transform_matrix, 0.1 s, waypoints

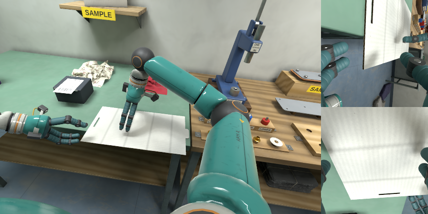R 555 -89 39, 1 21 -98, -99 14 2, 123, tips 0 -70 146, 12 69 147, -12 70 147. L 466 78 27, 29 -83 -48, -6 -52 86, 69, tips 0 44 145, 12 -43 147, -12 -43 147. Base. Camera 77 -172 458, 79 -5 -61, -1 -100 7
right matrix: -0.144 -0.989 0.013 0.555 -0.967 0.144 0.210 -0.089 -0.210 0.017 -0.978 0.039; gripper: 0.123; thumb: 0.000 -0.070 0.146; index: 0.012 0.069 0.147; middle: -0.012 0.070 0.147
left matrix: 0.955 -0.059 0.291 0.466 0.220 -0.515 -0.828 0.078 0.198 0.855 -0.479 0.027; gripper: 0.069; thumb: 0.000 0.044 0.145; index: 0.012 -0.043 0.147; middle: -0.012 -0.043 0.147
base: 0.000 0.000 0.000

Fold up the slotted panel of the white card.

right matrix: -0.144 -0.989 0.023 0.553 -0.976 0.146 0.163 -0.038 -0.164 0.001 -0.986 0.032; index: 0.012 0.070 0.146; middle: -0.012 0.070 0.146
left matrix: 0.956 -0.061 0.288 0.467 0.230 -0.459 -0.858 0.079 0.185 0.887 -0.424 0.021; gripper: 0.070; thumb: 0.000 0.044 0.146
